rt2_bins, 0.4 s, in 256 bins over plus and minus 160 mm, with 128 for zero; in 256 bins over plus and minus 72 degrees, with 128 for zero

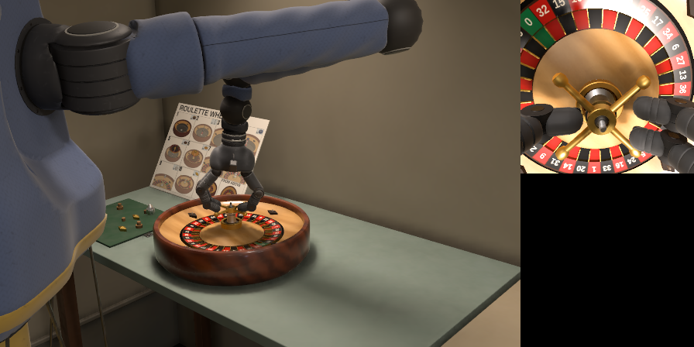R 592 -298 112, -3 10 -99, -22 97 10, 42, tips 0 -33 158, 15 31 160, -15 31 160. Base. Camera -903 -731 716, 93 22 -31, 22 -98 -3

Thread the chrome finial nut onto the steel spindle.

0 131 131 151 128 124 133 204 128 133 128 128 124 127 128 123 128 128 128 128
